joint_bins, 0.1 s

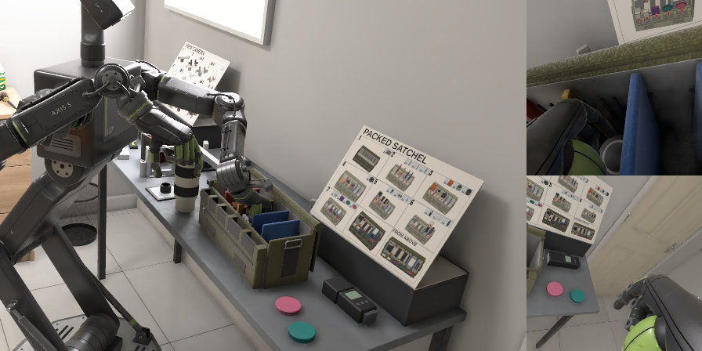R joints 70 85 -35 121 86 -78 27, 421 -352 368, 17 3 -98, 97 17 17, 45, tips 15 6 124, 15 87 125, 6 44 74, -10 40 66, -21 39 60. L joints 84 1 -106 74 60 -97 152, 541 16 73, 20 -10 -98, -32 -95 3, 32, tips 16 -15 124, 15 -78 125, 6 -45 63, -10 -43 56, -22 -42 51. Torso joints 430. Base. Camera 803 -1346 814, -18 91 -38, 96 25 12

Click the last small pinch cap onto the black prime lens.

128 128 128 128 128 128 128 120 128 128 128 128 128 128 128 128 128 128 128 128 128 128 128 128 128 128 128 128 128 128 40 127 143 131 126 115 131 128 128 128 128 128 128 128 128 128 128 128 128 128
